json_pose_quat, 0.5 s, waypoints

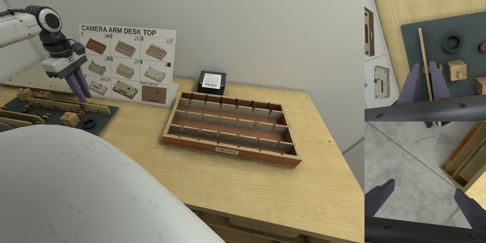R 335 -368 161, 0 0 -100, 53 85 0, 128. L 255 660 83, -1 0 -100, -87 -49 1, 20. Base. Head 41 46. Camera 130 53 460, 52 46 -72, 66 -75 0
{"right": {"position": [0.335, -0.368, 0.161], "rotation": [0.001, 0.277, 0.961, 0.001], "gripper": 0.128}, "left": {"position": [0.255, 0.660, 0.083], "rotation": [0.002, 0.863, -0.506, -0.002], "gripper": 0.020}, "base": [0.000, 0.000, 0.000], "head": [0.722, 0.803]}

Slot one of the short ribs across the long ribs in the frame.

{"left": {"position": [0.254, 0.661, 0.042], "rotation": [-0.001, 0.864, -0.504, -0.001]}}
